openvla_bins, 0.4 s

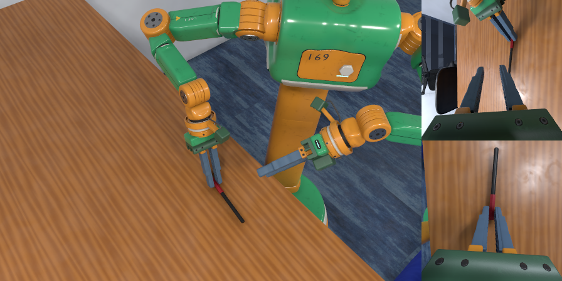R 8 94 1042, 19 86 48, -86 38 -34, 10. L 117 64 906, -81 42 41, 48 7 87, 30. Camera 894, 2 -63 -78

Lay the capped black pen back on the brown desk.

128 133 134 128 129 128 1 128 128 128 128 128 128 97
